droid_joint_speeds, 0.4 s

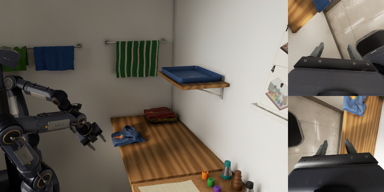R joints -28 -17 -10 124 -17 44 -71, 371 -165 127, 52 30 -80, 85 -6 53, 57. L joints -38 -4 3 120 -41 68 7, 348 144 121, 43 15 -89, -64 -65 -42, 79. Torso joints 360. Base. Camera -11 -1374 729, 45 85 -27, 88 -48 -1

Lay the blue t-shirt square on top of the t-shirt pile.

[0.05, 0.15, 0.20, 0.23, -0.21, -0.66, 0.33, 0.44, 0.02, 0.14, 0.01, 0.12, -0.54, -0.22, -0.04, 0.28, 0.000, 0.000, 0.000, 0.000]
